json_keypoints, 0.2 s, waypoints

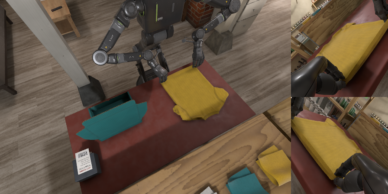R 317 -134 29, 17 7 -98, 91 38 18, 0, tips 16 41 124, 23 52 126, 7 51 127, -13 47 121, -28 49 110. L 315 140 30, 16 -7 -98, -90 39 -18, 0, tips 16 -40 125, 22 -53 127, 5 -50 126, -13 -47 122, -28 -49 109. Base. Camera 852 -498 932, -45 17 -88, 44 90 -5
{"right": {"points": [296.6, -142.2, 147.1, 307.7, -137.5, 27.3, 325.8, -129.9, 31.0], "thumb": [15.7, 41.3, 124.4], "index": [23.1, 52.1, 125.9], "middle": [6.8, 50.9, 127.5], "ring": [-12.6, 47.0, 121.5], "little": [-27.6, 48.9, 109.6]}, "left": {"points": [295.6, 148.7, 147.7, 306.1, 144.1, 27.8, 324.2, 136.3, 31.4], "thumb": [16.4, -39.8, 125.3], "index": [21.5, -53.4, 126.5], "middle": [5.0, -50.0, 125.8], "ring": [-12.7, -47.0, 121.7], "little": [-27.8, -48.6, 109.4]}, "base": [0.0, 0.0, 0.000]}

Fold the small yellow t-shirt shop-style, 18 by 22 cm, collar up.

{"right": {"points": [293.2, -142.3, 144.8, 303.8, -138.0, 24.9, 321.9, -130.3, 28.5], "thumb": [19.8, 76.3, 105.4], "index": [19.0, 32.9, 116.5], "middle": [4.8, 36.8, 119.6], "ring": [-12.6, 47.3, 121.6], "little": [-27.5, 49.3, 109.5]}, "left": {"points": [292.9, 148.4, 146.0, 302.7, 144.2, 26.0, 320.8, 136.3, 29.5], "thumb": [19.6, -78.1, 104.9], "index": [18.9, -31.1, 116.1], "middle": [4.9, -39.0, 120.1], "ring": [-12.7, -48.2, 121.6], "little": [-27.7, -48.6, 109.4]}, "base": [-0.3, -0.7, -0.001]}
